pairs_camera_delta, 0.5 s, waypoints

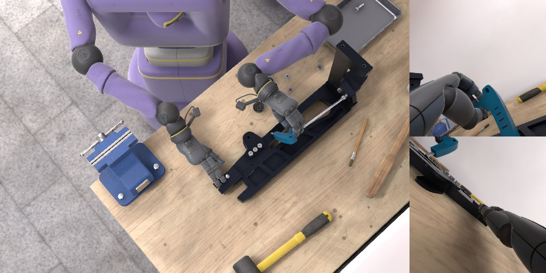R 8 89 1763, 31 62 72, 47 56 -68, 26, tips 51 88 63, 26 130 85, 7 130 85. L 251 -17 1652, 50 79 34, -48 -7 87, 11, tips 17 -25 105, 26 -51 106, 7 -51 106. Camera 1672, -8 -34 -94

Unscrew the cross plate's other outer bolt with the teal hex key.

R: position x=-4 y=+4 z=+15 rotation rx=+2.9 ry=-1.6 rz=+1.2 grip=-15 thumb thumb_x=+0 thumb_y=+1 thumb_z=+0 index index_x=-8 index_y=-13 index_z=+12 middle middle_x=-8 middle_y=-13 middle_z=+13 | L: position x=-4 y=+7 z=+4 rotation rx=+0.3 ry=+1.1 rz=-1.4 grip=-11 thumb thumb_x=+4 thumb_y=-37 thumb_z=-19 index index_x=+0 index_y=+24 index_z=-15 middle middle_x=+0 middle_y=+16 middle_z=-8
